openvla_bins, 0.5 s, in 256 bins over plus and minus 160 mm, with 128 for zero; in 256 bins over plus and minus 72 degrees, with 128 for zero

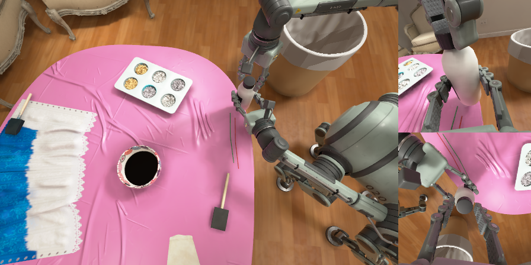R 156 -162 618, 4 34 94, -72 -64 26, 48. L 158 -137 712, -22 -76 61, 97 -24 5, 55. Camera 732, -4 -34 -94

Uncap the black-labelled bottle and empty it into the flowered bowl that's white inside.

128 128 129 128 128 128 53 128 128 128 128 128 128 99
